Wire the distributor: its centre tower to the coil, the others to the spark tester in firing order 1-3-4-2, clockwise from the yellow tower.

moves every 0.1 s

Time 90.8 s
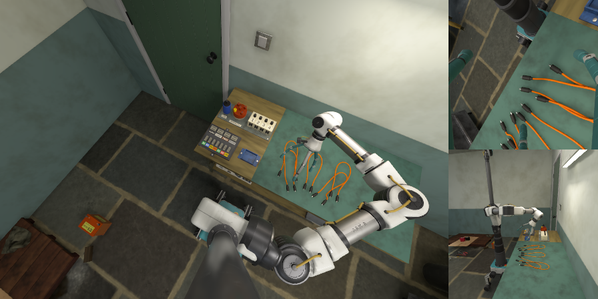C569 R593723310473582450539557572175t500404700i583548700m417548700e633640260

R498499500
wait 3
R498498500
R497498500
R496497500
R497498499
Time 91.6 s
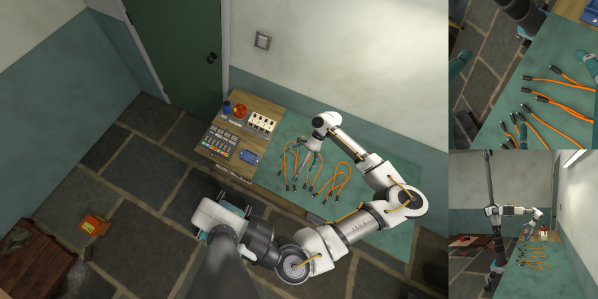C569 R593723310473582449538557572175t500404700i583548700m417548700e633640260

hold
hold
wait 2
R499500500499499500500t500505500i495497500m505497500
R501503501498497500500t500511500i490495500m510495500
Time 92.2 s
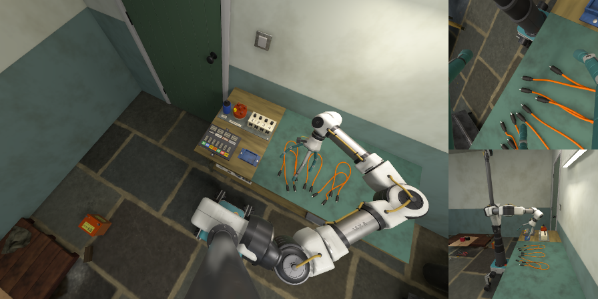C569 R593723310473582449538558572175t500405700i582547700m418547700e633640260

R503507503497494500500t500512500i490494500m510494500
R505510504496492501500t500511500i491495500m509495500
R507513505496490501500t500511500i491494500m509494500
R508514505495489501500t500511500i491494500m509494500
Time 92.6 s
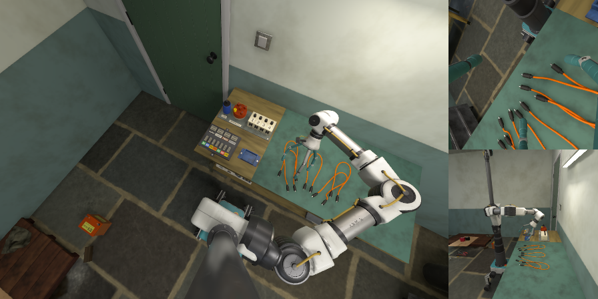C569 R595725311476580444532561573146t500421700i569540700m431540700e631642265

R508515506495488501500t500511500i491494500m509494500
R508515506494487501500t500511500i490495500m510495500e486509525
R508515506494487501500t500511500i490495500m510495500e484504526
R508515506495487501500t500511500i490495500m510495500e483503526
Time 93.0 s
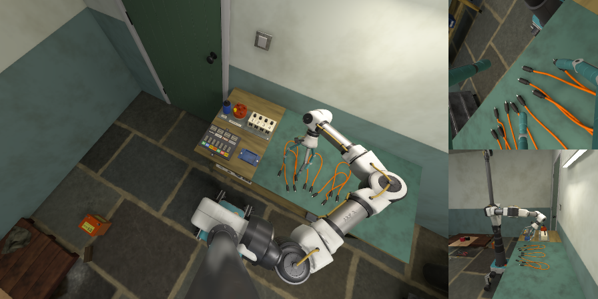C569 R598730312483575437522566572117t500436700i556532700m444532700e627645273

R508515505495488501500t500511500i490494500m510494500e482502526
R508515505495488501500t500511500i490494500m510494500e481503526
R508515505495488501500t500512500i490494500m510494500e481505525
R508515505495488501500t500512500i490494500m510494500
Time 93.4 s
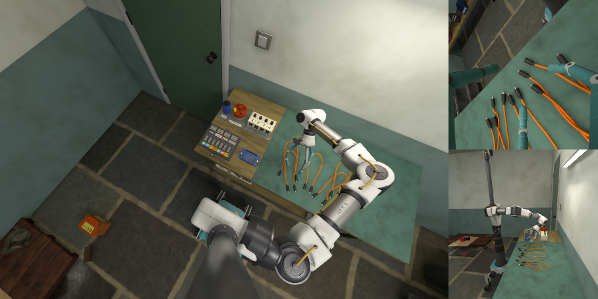C569 R602735313490571431511570570088t500451700i544525700m456525700e621645281

R506516504496490500500t500512500i490494500m510494500
R505516502497492500500t500512500i490494500m510494500
R502517501498495500500t500512500i489494500m511494500
R501517500t500513500i489494500m511494500
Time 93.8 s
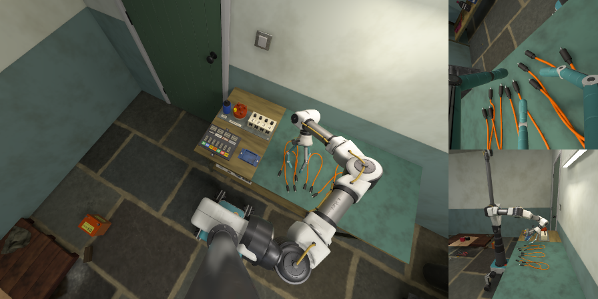C569 R604740314497568427504573568058t500467700i531518700m469518700e617649285

R499518500t500513500i489494500m511494500
R499517500t500506500i489494500m511494500
R499516500t500505500i495497500m505497500
R499515499i499499499m501499499
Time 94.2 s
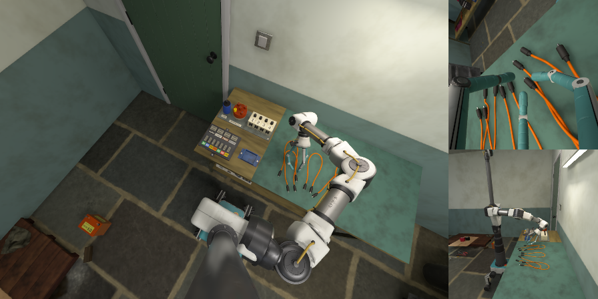C569 R605746314497568427503573568030t500478700i518511700m482511700e616653286

R499512499t500508498i493496498m507496498
R498509499t500501500i498499500m502499500
Rt500504499i495497499m505497499
R498502500t500497501i502501501m498501501
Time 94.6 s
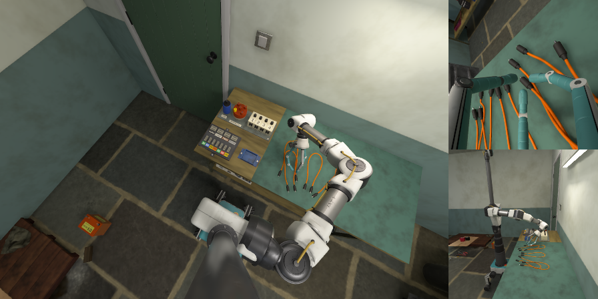C569 R605750314497568427503573568022t500483699i515509699m485509699e616656287

hold
hold
hold
R500501498
R502504496
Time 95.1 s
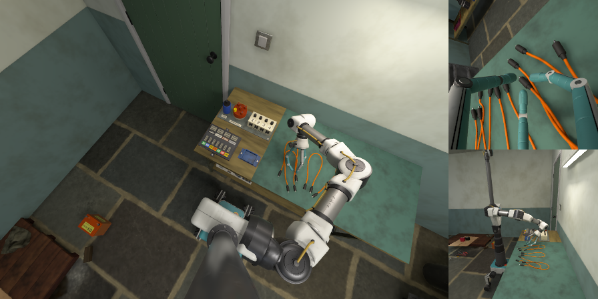C569 R605750314497568427503573568025t500481700i516509699m484509699e616656287

R505509493500499500500
R507513491e501506499
R509516490
R509517490500499500500
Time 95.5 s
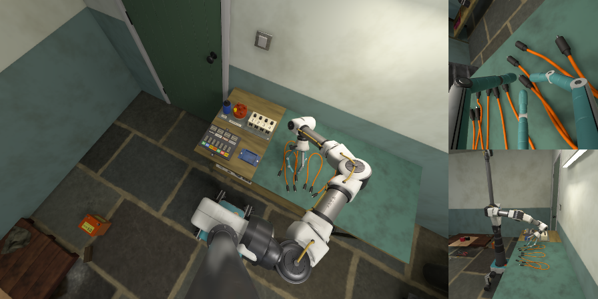C569 R606753313498568427502573568025t500481700i516509699m484509699e616657286

R508518491
R505517492
R503515494
R500513496
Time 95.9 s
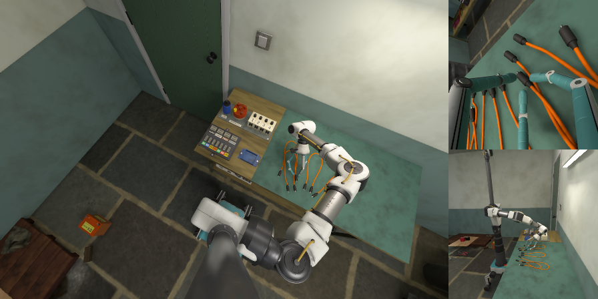C569 R609760310498568427502574568025t500481700i516509699m484509699e617660285

R499510497
R498507498
hold
hold
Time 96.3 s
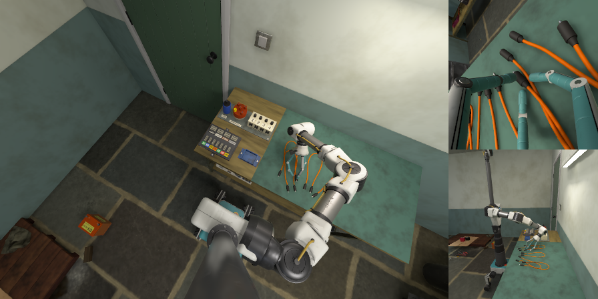C569 R610763309498568427502573568025t500481700i516508699m484508699e617662285

hold
Ri491496501m510496501
Ri483491494m517492494
Rm515493494
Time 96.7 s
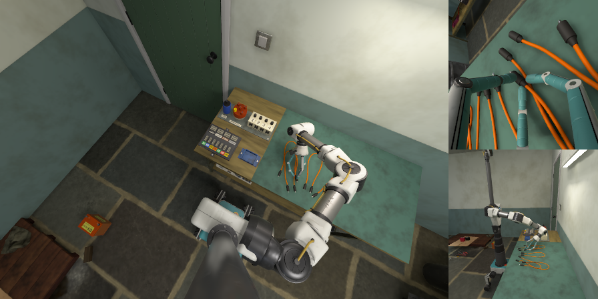C569 R609763309498568427502573568013t500480700i510504698m491503698e617663285

R499499499i487494493m512495494
R499499499t500501500i490497496m510499496
Ri490498496
hold
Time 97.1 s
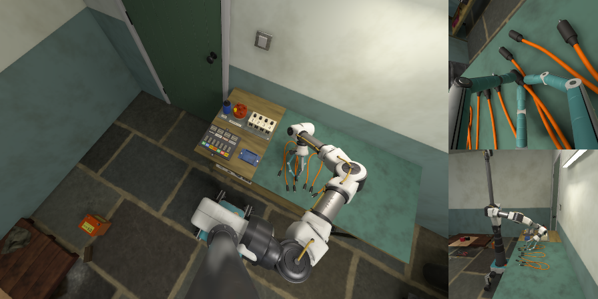C569 R609763309498568427502573568013t500480700i509503697m491501697e617663285

hold
hold
R499495500500502500500
R499492500500505500500
R496488501500509500500
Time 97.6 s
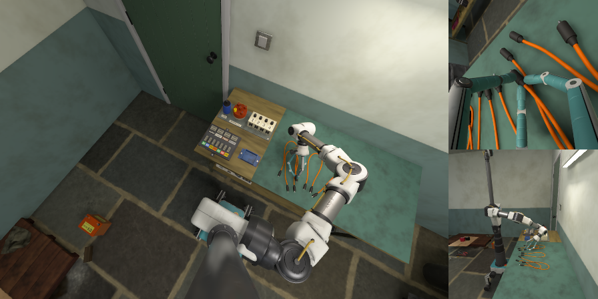C569 R610762309497568427503573568013t500480700i509503697m491502697e617662285

R492487503500513500500
R487489505500516500500
R483494506500516500500
R484502506500513500500
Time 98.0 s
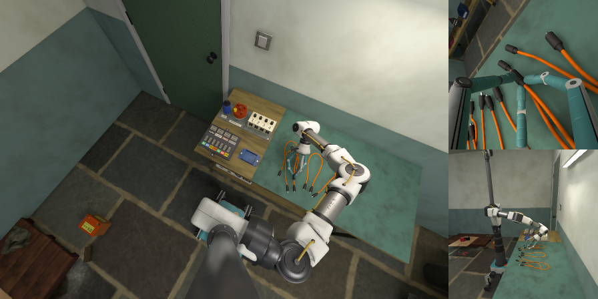C569 R605759311484568428514573566013t500480700i509503697m491502697e618662284

R487508504500509500500
R491510502500505500500e495507503
R495509501
hold
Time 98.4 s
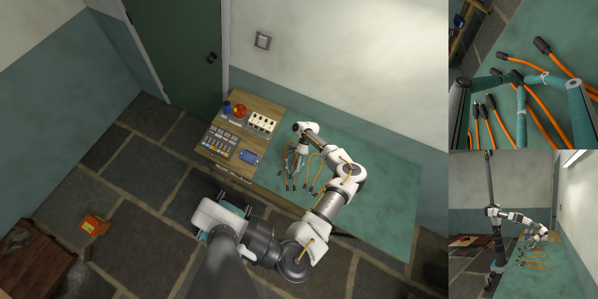C569 R602763312480568429518573565013t500480700i509503697m491502697e617664285

hold
hold
hold
Ri508508503m491509503
Ri510509503m490511503
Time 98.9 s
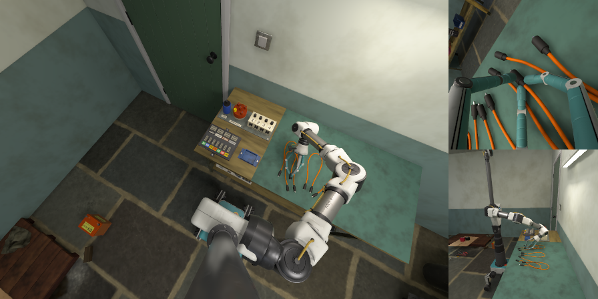C569 R602763312480568429518574565014t500481700i510504697m490503697e617664285

Ri511509503m489511503
Ri507505502m493506502
hold
Rm495505502
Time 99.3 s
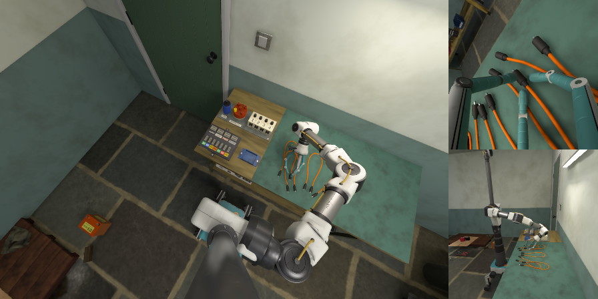C569 R602763312480568429518573565025t500481700i516509699m484509699e617664285

R499499499
R499496499i504504501
R499492498
R499488496500499499500
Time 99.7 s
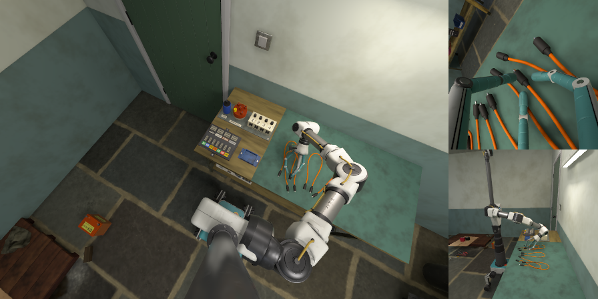C569 R602762312480568429518573565030t500481700i519511700m481511700e617663285

R498485492500496499500i499500500
R497485486500492500500i497498500m502498500
R497486479500488500500m504496499
R496489474500486500500
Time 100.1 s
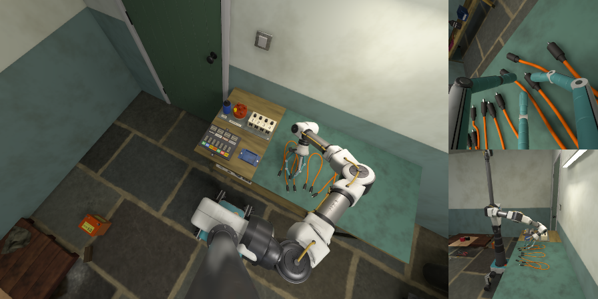C569 R602758308485568428514573567029t500481700i518511700m481512700e620659282

R496491472500485500500e511485487
R496492474500486500500
R497494479500488500500
R497495484500491500500
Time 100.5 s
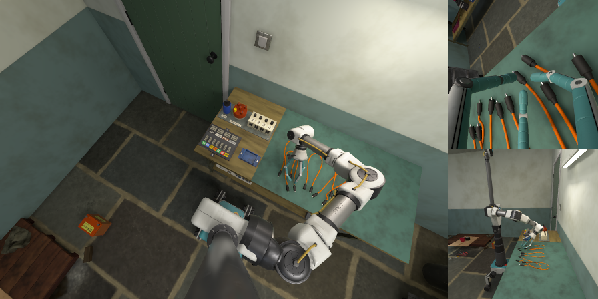C569 R602755300497568427503573568027t500481700i517510700m483510700e623655278

R498497490
hold
hold
hold
R500500498
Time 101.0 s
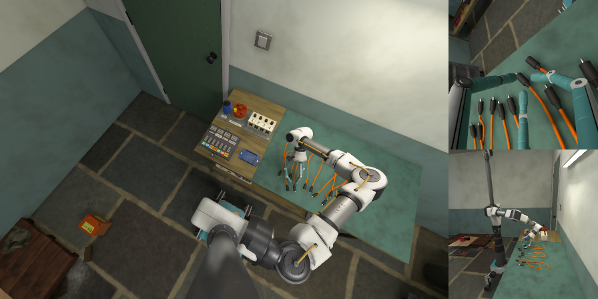C569 R602755298500568427501573568027t500481700i517510700m483510700e624654277

R502503496500502500500
R505507494500503500500
R507511492499504500500
R507514492499504500500
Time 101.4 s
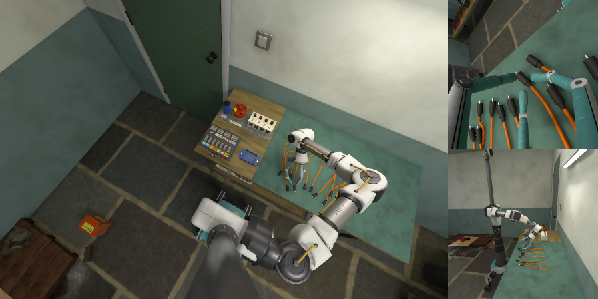C569 R604758296497568427503573568027t500481700i517510700m483510700e625655276

R505515492
R502514494500502500500
R500512496
R499509497
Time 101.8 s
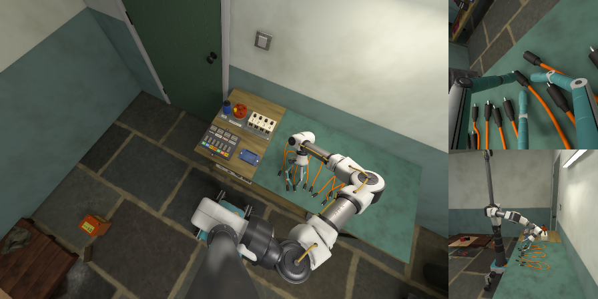C569 R605762294495568426504574567026t500481700i517510700m483510700e625659275

R499506498
R498504498i500501500
hold
Ri500504501m500504501
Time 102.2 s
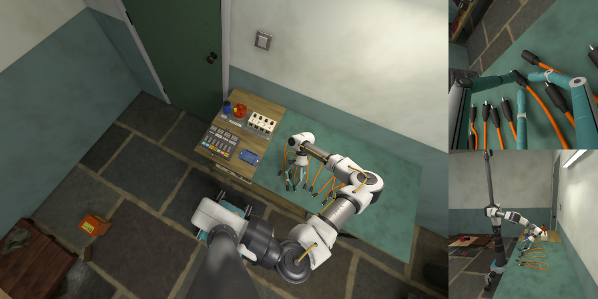C569 R605763294495568427504574568023t500481700i516506699m484506699e626659275

Rm499505501
Ri501506501m499506501
Ri501507501m499507501
Ri482493494m518493494
hold
R499501499i487493495m513493495
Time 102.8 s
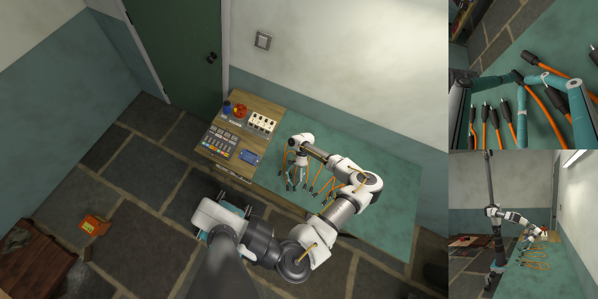C569 R605764294495568426504574567013t500481700i509503697m491503697e626660275

Ri488497496m512498496
Ri488499496
Ri488500496m512500496
hold
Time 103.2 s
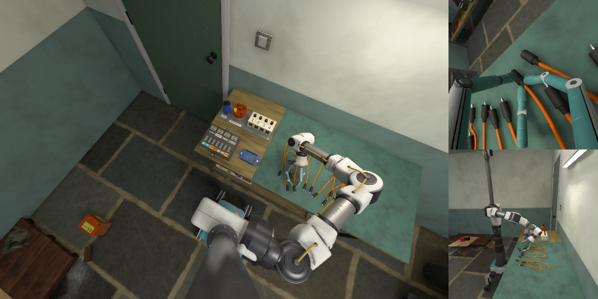C569 R605764294495568426504574568013t500480700i509503696m491503696e625660275

hold
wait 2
Ri483493492m517493492
hold
hold
